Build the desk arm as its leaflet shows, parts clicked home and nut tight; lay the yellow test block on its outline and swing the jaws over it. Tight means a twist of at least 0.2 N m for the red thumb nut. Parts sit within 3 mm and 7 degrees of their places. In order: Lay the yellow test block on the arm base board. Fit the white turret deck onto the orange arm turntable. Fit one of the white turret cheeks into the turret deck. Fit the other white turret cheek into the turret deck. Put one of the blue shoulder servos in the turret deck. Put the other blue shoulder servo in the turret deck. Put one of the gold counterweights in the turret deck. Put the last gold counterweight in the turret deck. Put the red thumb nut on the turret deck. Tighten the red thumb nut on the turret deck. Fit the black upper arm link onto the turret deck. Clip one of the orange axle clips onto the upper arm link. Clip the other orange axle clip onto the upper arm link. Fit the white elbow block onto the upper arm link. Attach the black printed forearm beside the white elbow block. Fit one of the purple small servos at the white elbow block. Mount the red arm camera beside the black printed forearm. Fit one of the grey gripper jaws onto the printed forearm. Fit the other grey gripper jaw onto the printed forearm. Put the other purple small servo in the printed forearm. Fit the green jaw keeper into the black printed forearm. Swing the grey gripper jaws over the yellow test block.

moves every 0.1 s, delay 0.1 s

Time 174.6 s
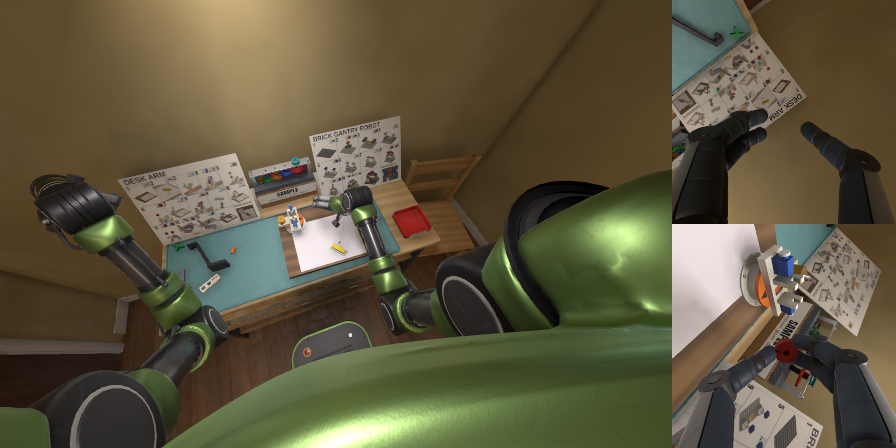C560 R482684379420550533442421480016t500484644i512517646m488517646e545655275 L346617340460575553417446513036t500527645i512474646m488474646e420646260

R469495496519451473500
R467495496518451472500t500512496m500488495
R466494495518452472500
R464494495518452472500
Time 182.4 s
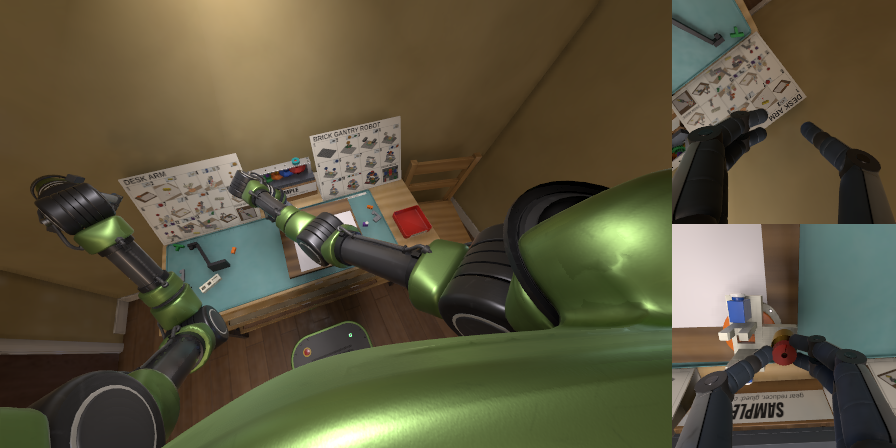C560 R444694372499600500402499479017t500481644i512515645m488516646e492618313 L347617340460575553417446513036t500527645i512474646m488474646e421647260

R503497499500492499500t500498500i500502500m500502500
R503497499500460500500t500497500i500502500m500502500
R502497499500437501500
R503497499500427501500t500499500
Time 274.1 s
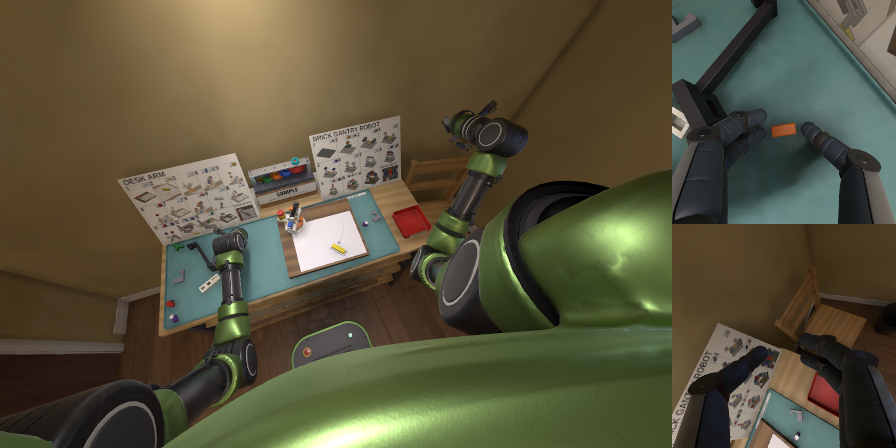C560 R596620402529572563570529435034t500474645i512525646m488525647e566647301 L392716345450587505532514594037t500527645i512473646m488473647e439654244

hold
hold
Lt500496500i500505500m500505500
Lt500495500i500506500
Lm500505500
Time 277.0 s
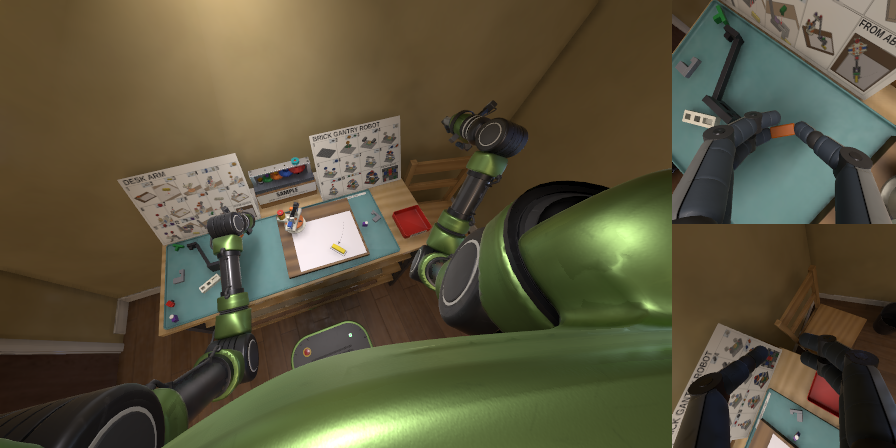C560 R596620402529572563570529435034t500474645i512525646m488525647e566647301 L412690353458589515568520571017t500519645i512489645m488480647e440653249

L562454522499556495500t500491497m500512496
L560455521502556495500t500491497i500503499m500513496
L559455521505556495500t500492498i500501500m500512496
L561454522507556495500t500493498m500511496
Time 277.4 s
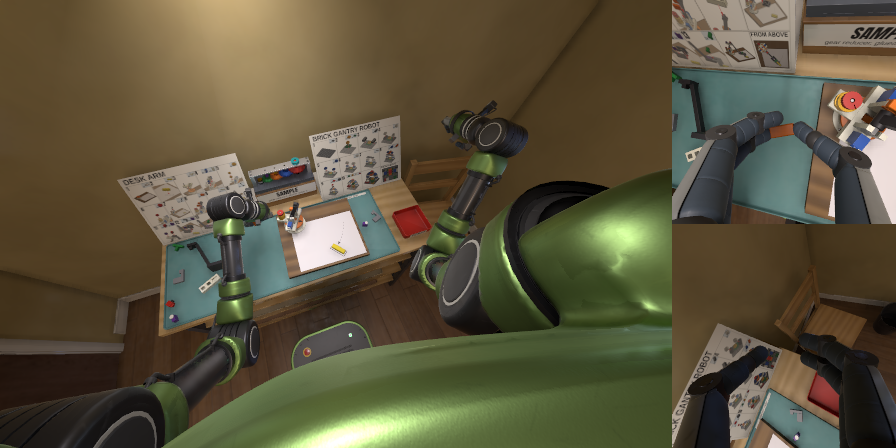C560 R596620402529572563570529435034t500474645i512525646m488525647e566647300 L429678360473591532594519528015t500518645i512491644m488480647e440651256

L561458522508553495500i500499501m500511497
L554480520508544496500t500495499i500498501m500510497
L542506515506532496500t500496499i500498501m500509497
L526527509504519497500t500497499i500498500
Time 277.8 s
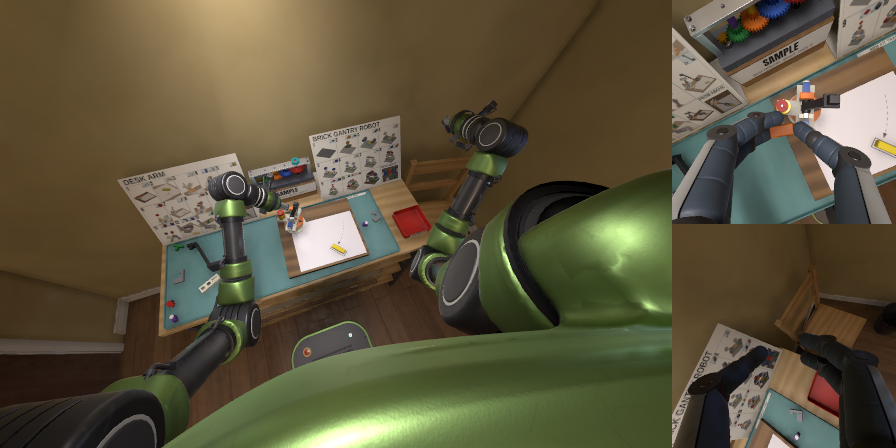C560 R596620402529572563570529435034t500474645i512525646m488525647e566647300 L450666368502588548594515470016t500519645i512490645m488480647e440647267

L513535504t500499500i500496501m500507498
L505538500m500506498
L501539499m500507498
L500537498
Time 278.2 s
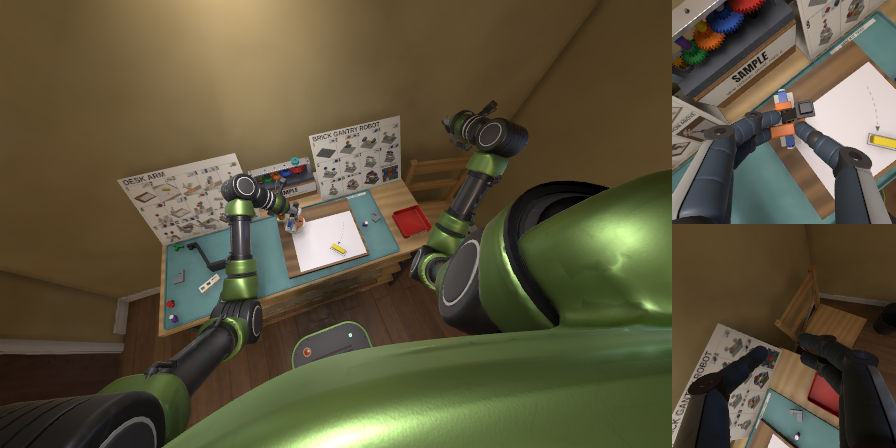C560 R596620402529572563570529435034t500474645i512525646m488525647e566647300 L455676370509587549590513460019t500520646i512487645m488480647e441648265

L499533498
L499523498
hold
hold
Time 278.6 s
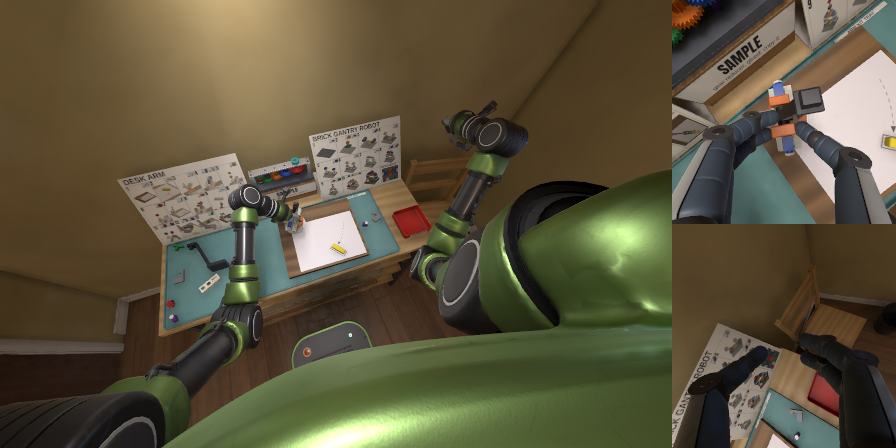C560 R596620402529572563570529435034t500474645i512525646m488525647e566647300 L455685370509587549590513459020t500521646i512486646m488481647e441648264

hold
hold
hold
L500500499499501500500
L500502500497502500500
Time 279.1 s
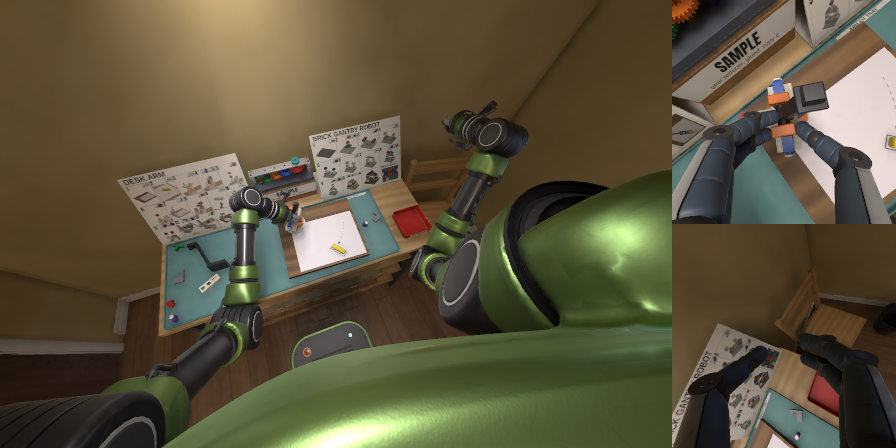C560 R596620402529572563570529435034t500474645i512525646m488525647e566647300 L455687369509587549590513459020t500521646i512486646m488481647e441648264

L500504500496503500500
L499505500
L499505499498501500500
L499505499
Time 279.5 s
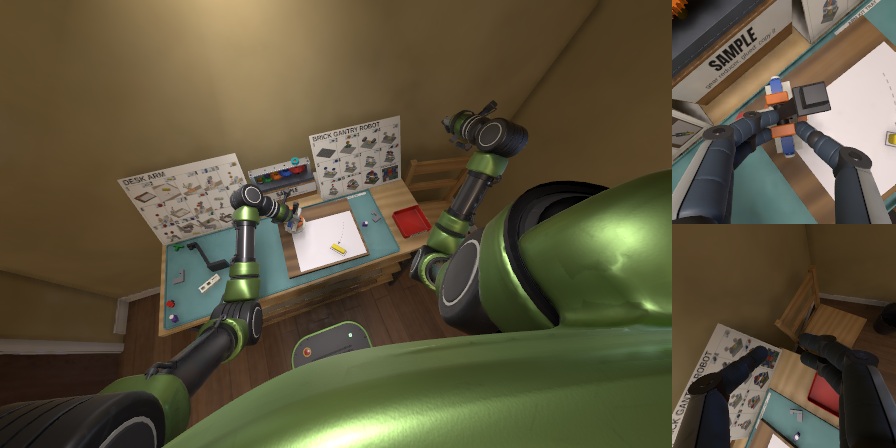C560 R596620402529572563570529435034t500474645i512525646m488525647e566647300 L455688370510588546589512457020t500521646i512486646m488481647e441648266

L499504499
L500505499
L500505499
L500505498
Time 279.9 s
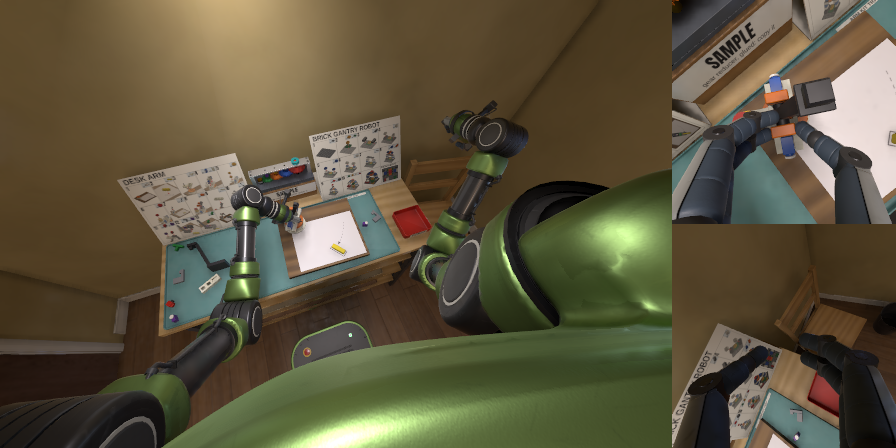C560 R596620402529572563570529435034t500474645i512525646m488525647e566647300 L455690370510589545589512457020t500521646i512486646m488481647e441647266

L499505498
Lt500496499
Lt500495498i500501499
Lt500494498
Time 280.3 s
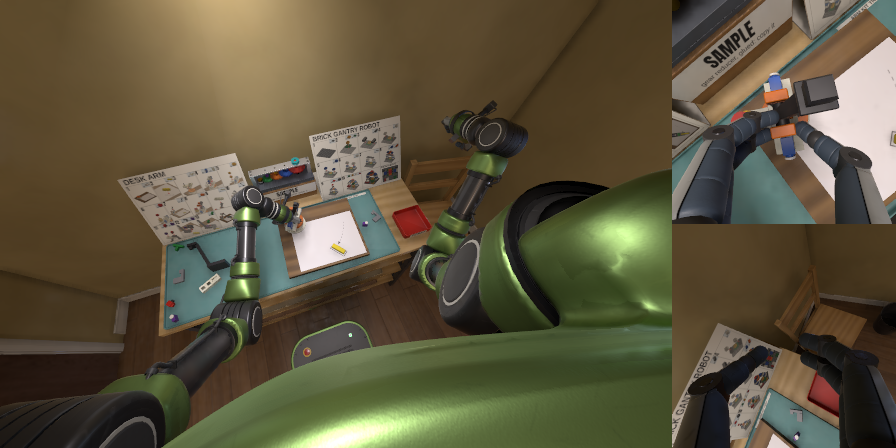C560 R596620402528572563570529435034t500474645i512525646m488525647e566647301 L455691370510588546589512457019t500520645i512487645m488481646e441647266

Lt500493498i500502500m500508498
Lt500491497i500504499m500510497
Lt500489496i500505498m500512496
L499499499i500505498
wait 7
Lt500493498i500503499m500508498
Lt500498500i500501500m500502500
Lt500501500i500499500m500499500
Lt500502500i500498500m500498500
Lt500503500i500496500m500497500
Lt500504500i500494500m500495500
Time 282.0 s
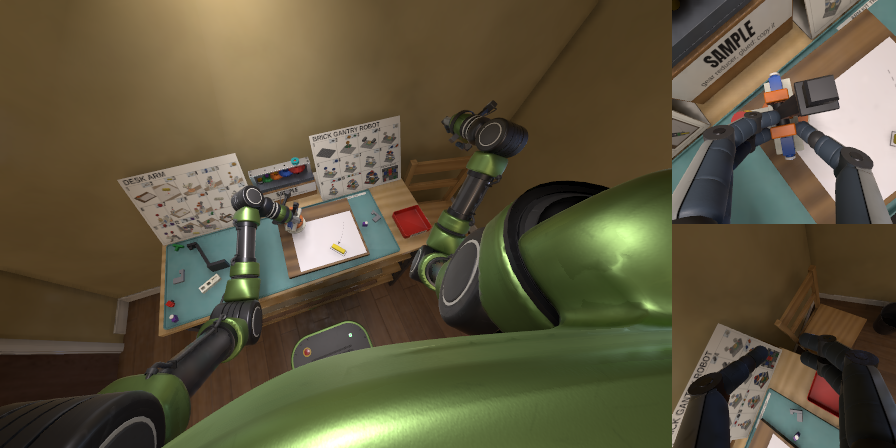C560 R596620402529572563570529435034t500474645i512525646m488525647e566647300 L455691370510589545589512457021t500522646i512487645m488480647e441647266

Lt500505500i500491501
Lt500503500i500492501
Li500494501
Li500496501
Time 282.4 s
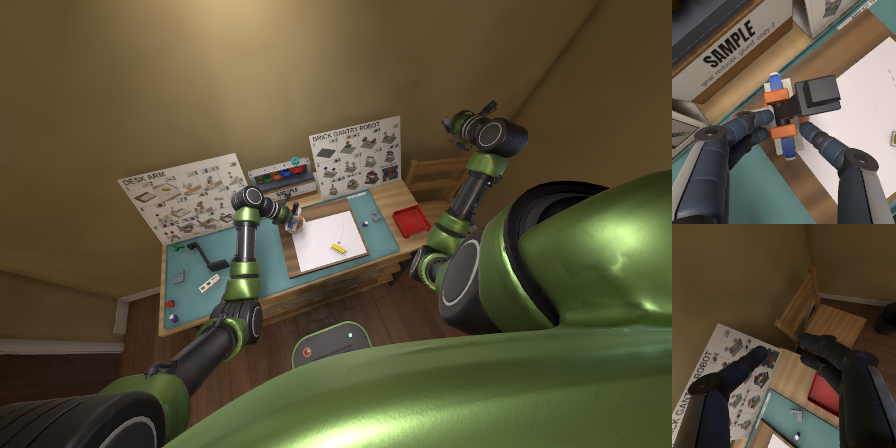C560 R596620402529572563570529435034t500474645i512525646m488525647e566647300 L455691370510589545589512457032t500526646i512478646m488475647e441647266

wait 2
L500498498
L499492495
L497485490
L492480485499498500500
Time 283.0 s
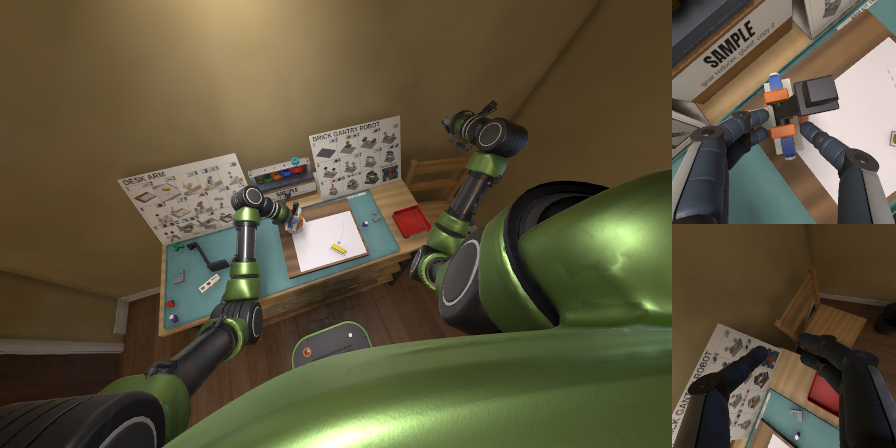C560 R596620402529572563570529435034t500474645i512525646m488525647e566647300 L455690369510589545589512457034t500526646i512475647m488475647e441648265

L484481479497494499500
R499499498 L468490470494488499500
L452501462491481499500t500505500i500495500m500495500
L438510454487474498500t500506500i500493500m500493500
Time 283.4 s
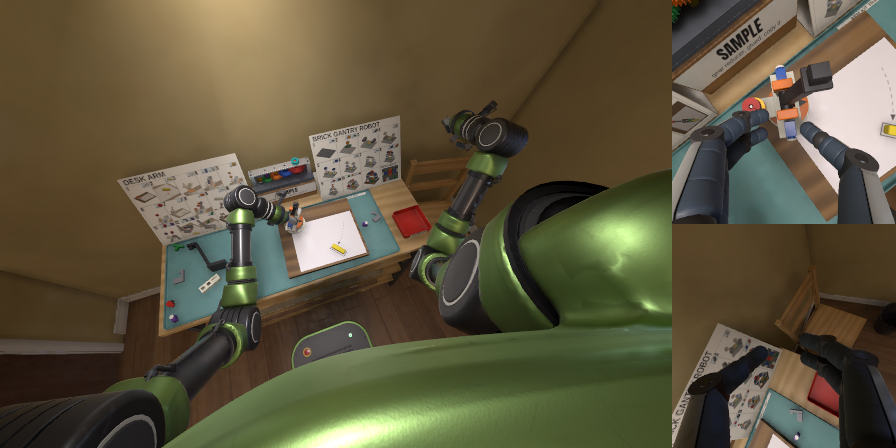C560 R596620402528572563570529435034t500474645i512525646m488525647e566647300 L449685363508590543592510463034t500527646i512475647m488475647e439650260

L430514450485469497500t500504500i500496500m500496500
L426515447483464496500t500509500i500490500m500490500
L425516447481462495500t500504500i500495500m500496500
L425517446480460494500t500511500i500488500m500489500
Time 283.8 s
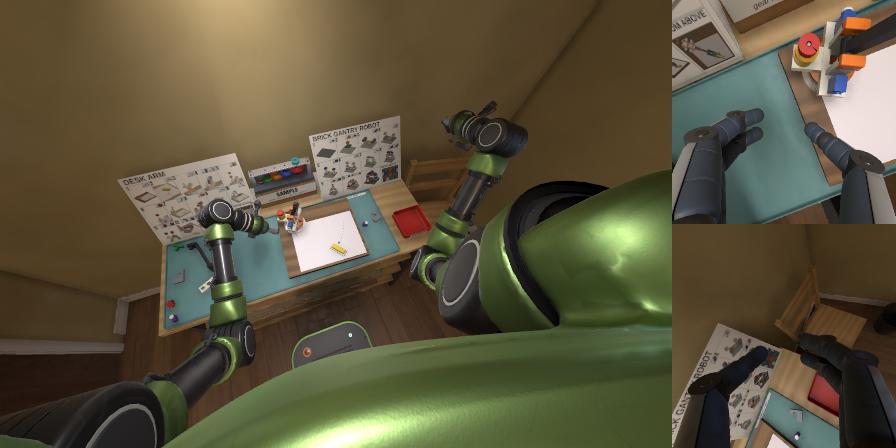C560 R596620402528572563570529435034t500474645i512525646m488525647e566647300 L431689350500595531599504489047t500533646i512469647m488468647e437652253

L424517446481459494500t500504500i500496500m500497500
L424517446481459493500t500510500i500490500m500490500
L424517446482460492500t500515500i500485500m500484500
L423517446483463492500
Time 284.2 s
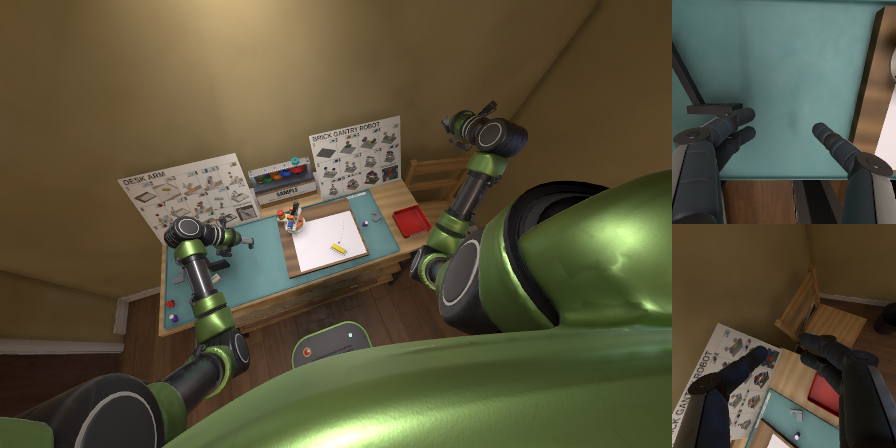C560 R596620402528572563570529435034t500474645i512525646m488525647e566647300 L407694333498599510595499531064t500542646i512460647m488460647e433653247

L425517447485466492500
L435519453488472494500
L449522461491479495500
L468526474495487497500
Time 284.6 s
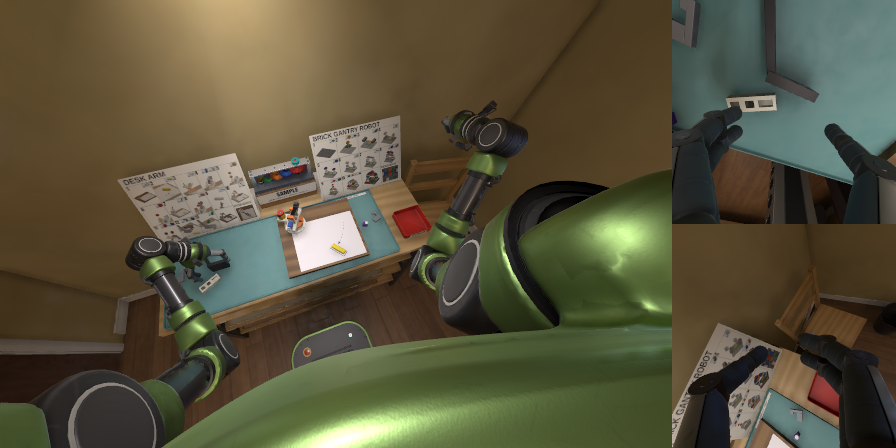C560 R596620402528572563570529435034t500474645i512525646m488525647e567647301 L383700316507599493575499566092t500555646i512446647m488446647e425652246

L484526485
L494520493
hold
hold
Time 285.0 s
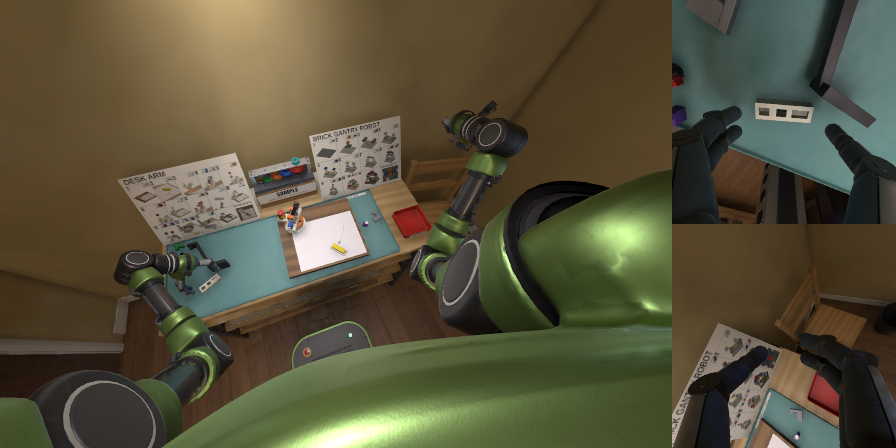C560 R596620402529572563570529435034t500474645i512525646m488525647e566647301 L377708311510599491569499573092t500555646i512446647m488445647e424652246

hold
hold
L501501499
L501505499t500499500i500501500m500501500
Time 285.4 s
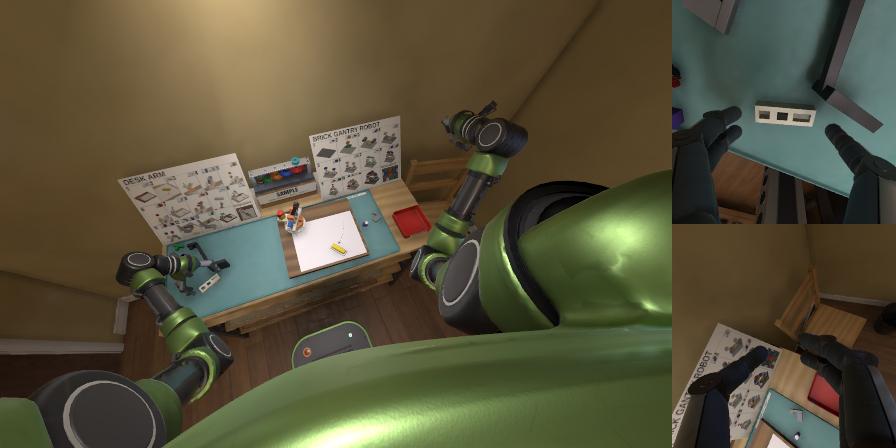C560 R596620402529572563570529435034t500474645i512525646m488525647e566647301 L377709311510599491569500573092t500555646i512446647m488445647e424652246

L502510498t500493500i500505500m500505500
L502515498500500501500t500498500i500501500m500501500
L502518498t500492500i500507500m500507500
L502518498t500503500i500499500m500499500
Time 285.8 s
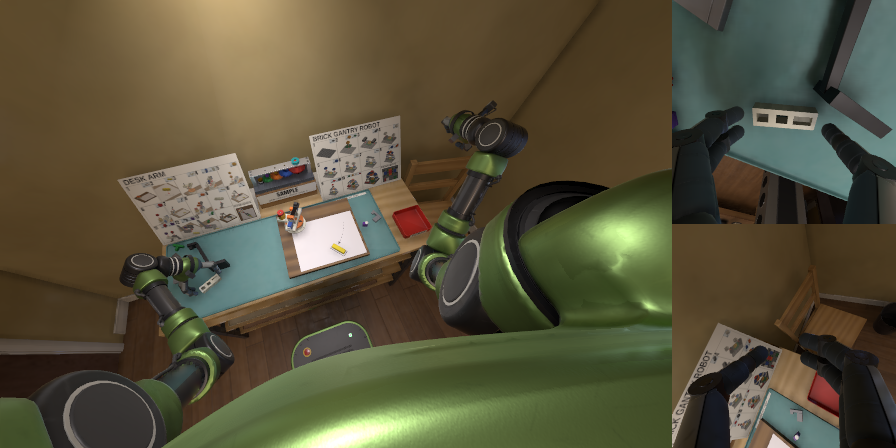C560 R596620402529572563570529435034t500474645i512525646m488525647e566647301 L377712310509599491569500572084t500551646i512449647m488449647e424652245

L502516498
L501511498
hold
hold
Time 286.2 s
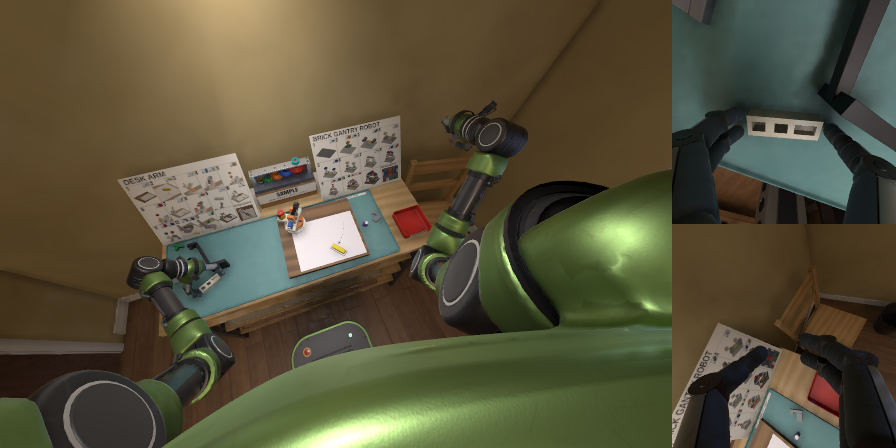C560 R596620402529572563570529435034t500474645i512525646m488525647e566647301 L378717310509599491569500572088t500554646i512448647m488448647e425652245

Li500499500
Lt500493500i500504500m500507500
Lt500490500m500509500
Lt500496500m500504500
Lt500496500i500505500m500504500
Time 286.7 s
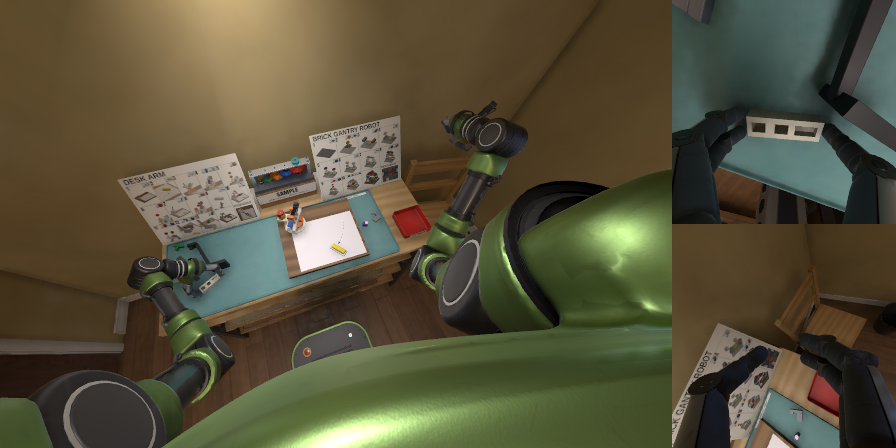C560 R596620402529572563570529435034t500474645i512525646m488525647e566647301 L378717310509599491569501572079t500547646i512449647m488453647e425652245

Lt500501500m500499500
Li500505500
Li500505500
Li500505500
Li500501501
Lt500493500i500505501m500505500
Lt500487499i500510500m500510500
Lt500483498i500514499m500514499
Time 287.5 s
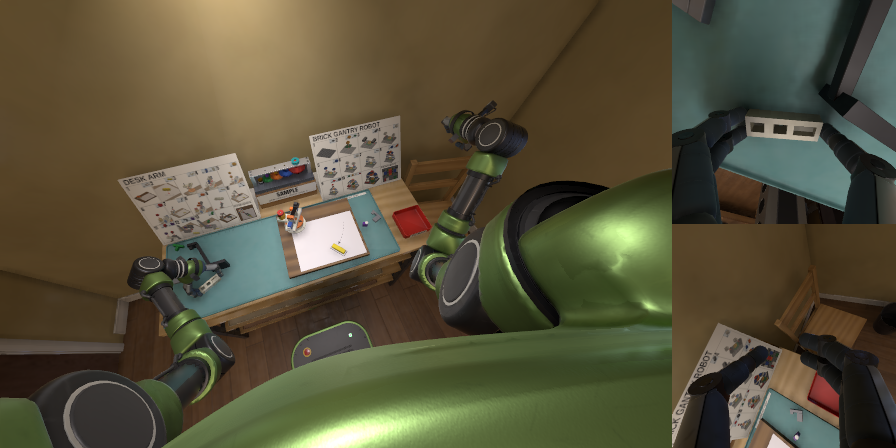C560 R596620402529572563570529435034t500474645i512525646m488525647e566647301 L378717310509599491569501573076t500546646i512452647m488453647e425652245

Li500515499
L500495500t500484498i500517499m500516499
L501487500
L505479503501504502500
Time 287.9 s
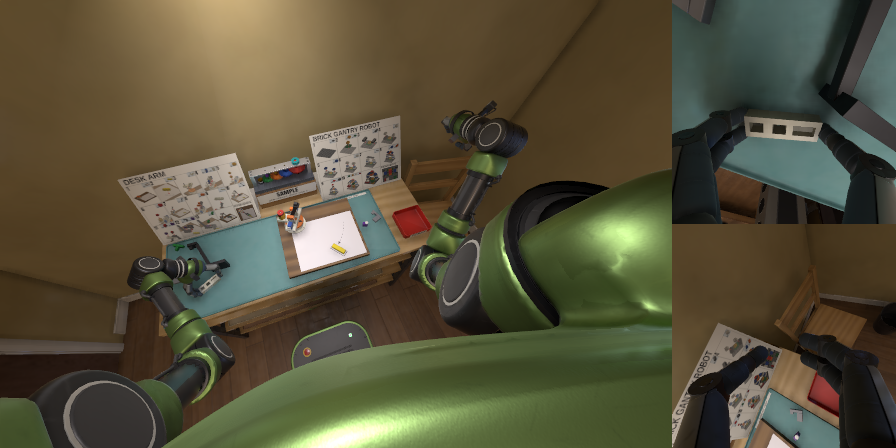C560 R596620402529572563570529435034t500474645i512525646m488525647e566647301 L378716310509599491569501573073t500544645i512454647m488454647e425652245

L512474507503511507500i500515499
L522474513505520513500
L531475519507529518500
L537476523507536521500
